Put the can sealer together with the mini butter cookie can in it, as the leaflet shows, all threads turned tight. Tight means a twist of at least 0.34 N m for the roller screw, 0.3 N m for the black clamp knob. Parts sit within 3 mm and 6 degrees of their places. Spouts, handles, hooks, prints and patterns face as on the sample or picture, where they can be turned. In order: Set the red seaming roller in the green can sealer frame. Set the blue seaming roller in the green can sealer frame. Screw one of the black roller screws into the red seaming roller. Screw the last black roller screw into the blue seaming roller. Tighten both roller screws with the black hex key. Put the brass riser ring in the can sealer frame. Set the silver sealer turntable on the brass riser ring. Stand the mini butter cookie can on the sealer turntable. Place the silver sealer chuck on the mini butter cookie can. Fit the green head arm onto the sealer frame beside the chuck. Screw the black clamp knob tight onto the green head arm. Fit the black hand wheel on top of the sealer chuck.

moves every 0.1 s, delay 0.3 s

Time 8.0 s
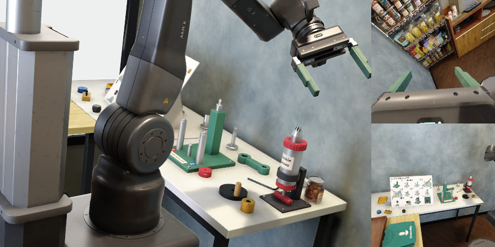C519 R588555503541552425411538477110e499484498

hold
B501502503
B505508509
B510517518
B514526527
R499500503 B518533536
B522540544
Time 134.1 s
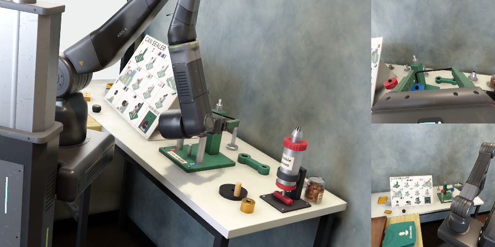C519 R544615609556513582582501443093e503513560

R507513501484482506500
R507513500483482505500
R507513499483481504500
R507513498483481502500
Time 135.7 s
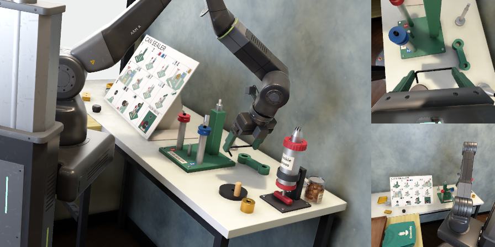C519 R561636604479592533585500552093e508514593

R514509496491466486500
R513509497496458491500
R512509499499451497500
R512509499500448500500
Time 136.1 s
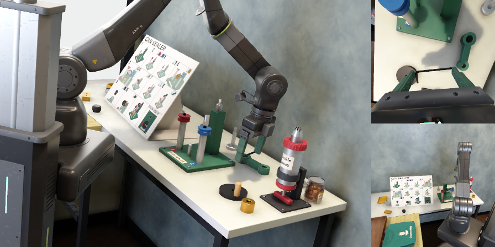C519 R567641602493600505559500580093e507515601

R511509499500447500500
R509509499500447499500
R508511499500450499500
R507515499500462500500
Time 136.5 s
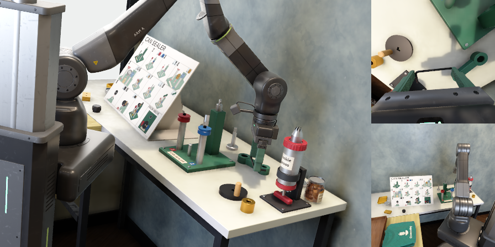C519 R573645602499600500493500600093e510518603

R507518500500476500500
R504518500500488500500
R501517500
R499513500
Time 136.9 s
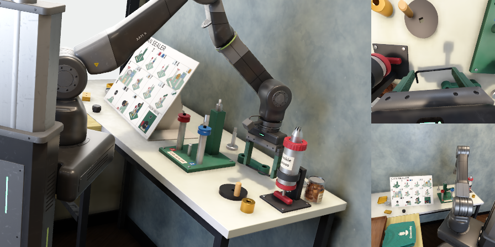C519 R577651601500600500429500571093e514524603

R499509500
hold
hold
hold
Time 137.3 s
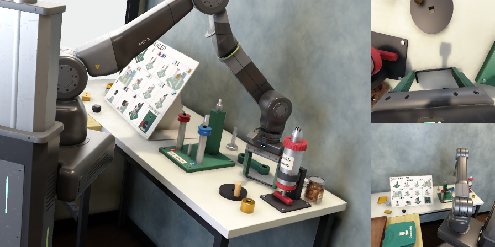C519 R579658601500600500422500563093e518529604

R499500500500499500510
hold
hold
hold
hold
